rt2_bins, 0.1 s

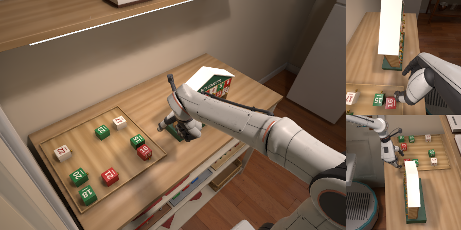R 575 -36 162, 49 29 -82, -15 -90 -41, 41, tips 21 22 177, 21 108 178, 9 62 105, -14 57 94, -30 55 84. Base. Camera 89 345 852, 55 -44 -71, -58 -81 6

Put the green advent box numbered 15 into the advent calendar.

0 140 144 117 112 129 138 190 128 131 127 128 125 128 128 128 128 128 128 128 128 128 128 128 128 128
